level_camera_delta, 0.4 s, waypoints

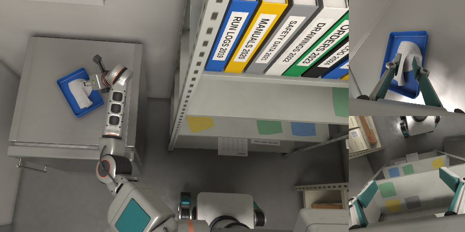R 586 719 129, 0 100 0, -100 0 4, 144. L -304 1175 472, -64 74 19, 73 51 46, 30. Camera 1258, 6 96 27, 100 -6 0

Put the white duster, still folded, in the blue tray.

R500500500 L508498505526504479500
